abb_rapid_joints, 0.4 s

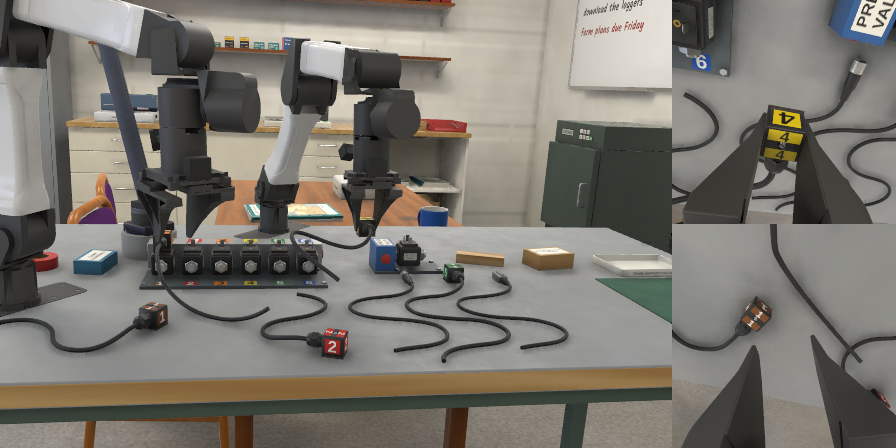R joints 17 1 103 76 88 37, 281 -198 125, 0 3 -100, 34 94 3, 41. L joints 32 37 59 80 90 -17, 410 99 105, 6 -3 -100, 75 66 2, 27. Camera 904 -769 331, -52 82 -22, 84 54 4
T_ROB_R: MoveAbsJ [17.3,0.5,103.2,75.8,88.4,37.4], vmax, fine, tool0;
T_ROB_R: g_MoveTo 41.1;
T_ROB_L: MoveAbsJ [31.9,36.9,58.7,80.4,90.2,-17.2], vmax, fine, tool0;
T_ROB_L: g_MoveTo 27.3;

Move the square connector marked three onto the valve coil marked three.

T_ROB_R: MoveAbsJ [36.5,-10.5,112.1,77.6,88.7,73.2], vmax, fine, tool0;
T_ROB_L: g_MoveTo 17.3;
